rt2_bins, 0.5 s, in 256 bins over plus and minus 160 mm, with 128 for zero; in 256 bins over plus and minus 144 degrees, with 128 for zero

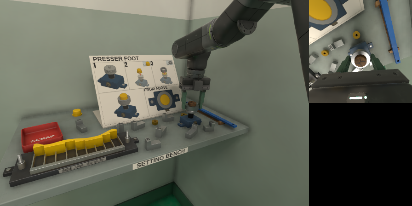R 630 -197 84, 0 -1 -100, -42 -91 1, 61. Camera 166 295 331, 78 -52 -34, -54 -84 3

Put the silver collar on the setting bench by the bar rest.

0 128 128 127 128 128 113 107
